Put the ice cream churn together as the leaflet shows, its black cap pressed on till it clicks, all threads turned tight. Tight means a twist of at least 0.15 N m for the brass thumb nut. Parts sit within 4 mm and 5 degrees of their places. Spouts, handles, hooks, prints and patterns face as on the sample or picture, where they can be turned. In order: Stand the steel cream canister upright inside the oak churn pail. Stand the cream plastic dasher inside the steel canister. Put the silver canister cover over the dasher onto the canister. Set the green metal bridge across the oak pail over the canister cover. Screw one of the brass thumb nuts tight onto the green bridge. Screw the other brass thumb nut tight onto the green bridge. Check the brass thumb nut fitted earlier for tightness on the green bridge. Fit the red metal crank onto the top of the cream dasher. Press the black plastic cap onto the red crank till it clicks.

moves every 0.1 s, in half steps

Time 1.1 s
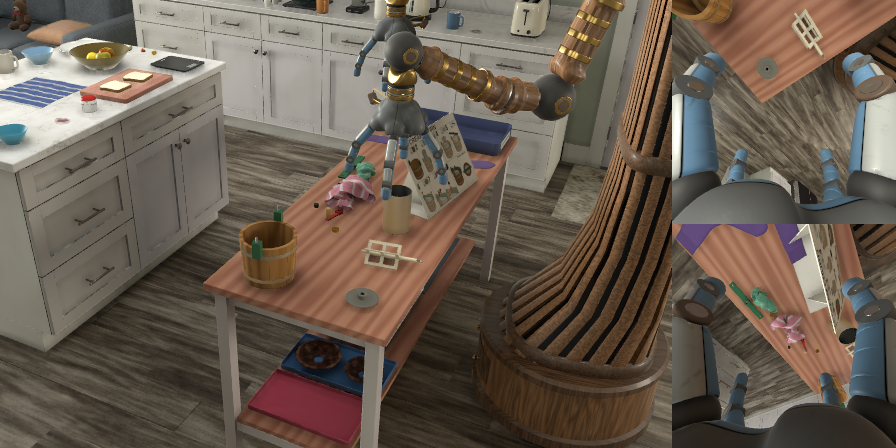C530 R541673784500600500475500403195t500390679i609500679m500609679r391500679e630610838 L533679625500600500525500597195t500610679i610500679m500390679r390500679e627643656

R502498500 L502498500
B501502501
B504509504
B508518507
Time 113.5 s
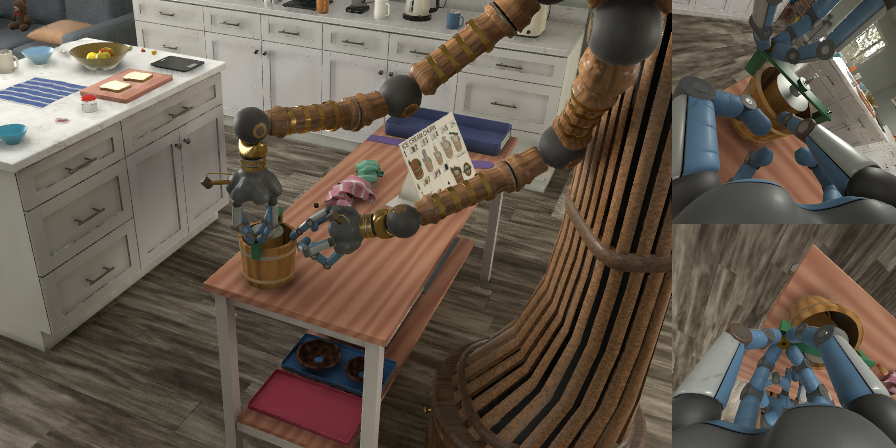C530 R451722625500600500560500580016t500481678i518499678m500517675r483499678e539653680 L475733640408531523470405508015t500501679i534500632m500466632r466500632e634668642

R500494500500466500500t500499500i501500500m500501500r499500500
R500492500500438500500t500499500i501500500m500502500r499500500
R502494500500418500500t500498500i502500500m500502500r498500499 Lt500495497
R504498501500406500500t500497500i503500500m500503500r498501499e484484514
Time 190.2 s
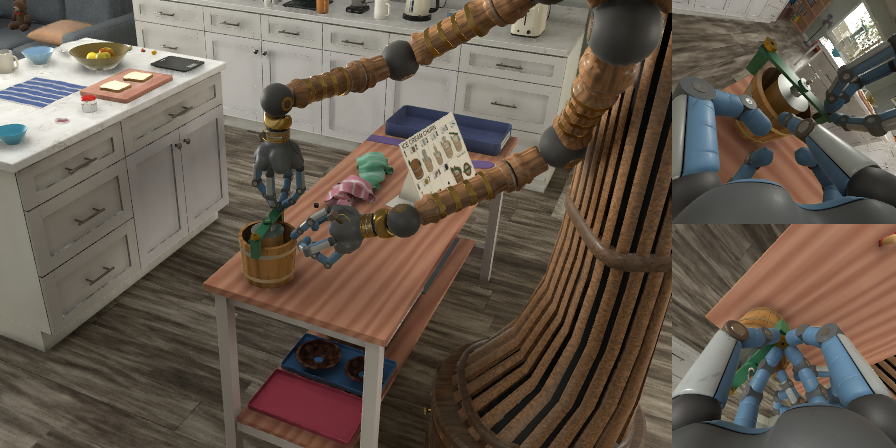C530 R462722666501600500591499459016t500479676i517500675m500515674r482503675e543646731 L475732640408531524470405508015t500500679i534500632m500466632r466500632e634668642

R502498498502604500500t500506497m500493496r509498495
R502498498502604500500m500494497
R502498500502604500500r510498495e514526478
R502498500502604500500
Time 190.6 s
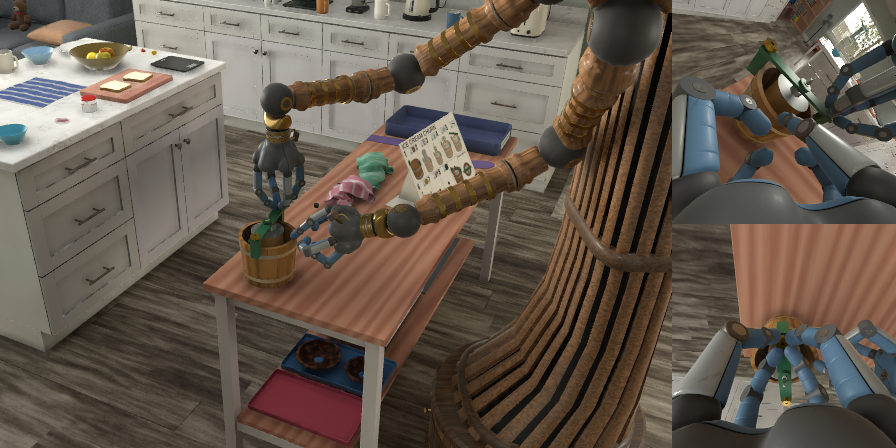C530 R462722666501600499534499406014t500480676i516500675m500514674r482504676e547654726 L475732640408531524470405508015t500500679i534500632m500466632r466500632e634668642

R502498500502604500500i493499496
R502498500502604500500
R502498498502602500500t500504498e512522474
R502498498502602500500m500493497
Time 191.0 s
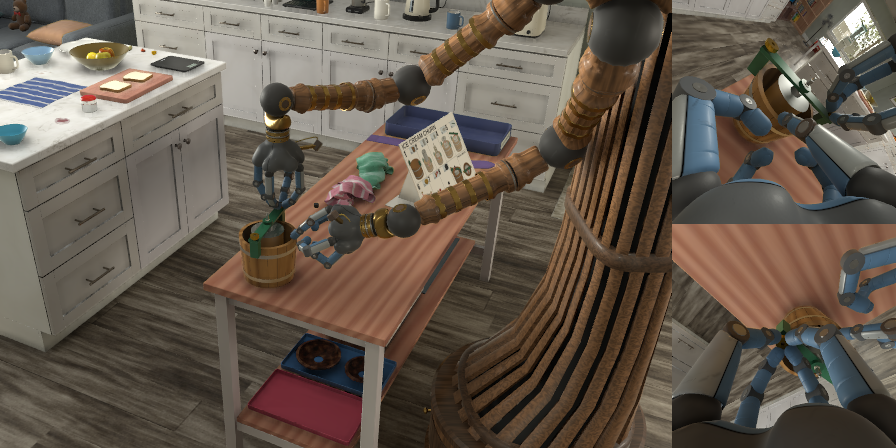C530 R462722666501600500457500410014t500481676i516500675m500515674r483505676e550660721 L475732640408531524470405508015t500500679i534500632m500466632r466500632e634668642

R502498498502604502500
R502498498502604502500r509498495
R502498498500604500500m499494496e511516471 Lt500496498
R502500498500604500500
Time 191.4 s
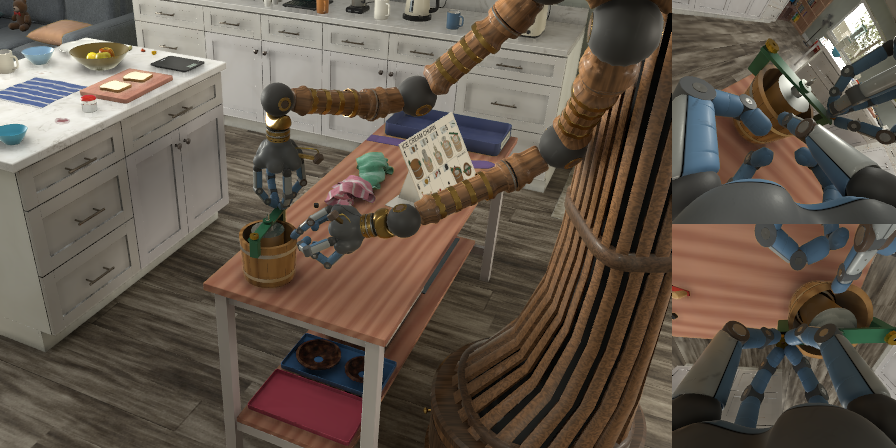C530 R462722666500600499406500467014t500480676i516499675m501514674r483505676e554665714 L475732640408531523470405508015t500500679i534500632m500466632r466500632e634668642

R502500498502604500500
R503498496502604500500t500505497m499495497
R503498496500604500500e506512473
R503498496500602502500 Lt500497498
